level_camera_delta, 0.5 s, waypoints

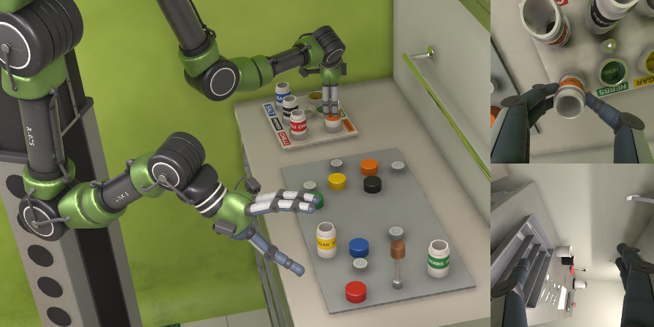R 4 841 1000, 91 20 -36, 19 -98 -8, 126, tips 0 -75 146, 12 74 147, -12 74 147. L 121 1165 1925, -1 100 -2, 17 2 99, 33, tips 0 24 143, 12 -26 146, -12 -27 146. Base. Camera 1246, -6 57 82, 99 10 0

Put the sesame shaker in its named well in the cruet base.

R500500500501501501500i500500500m500500500 L500511500500500499486t500460477i500538482m500539482 B500500500
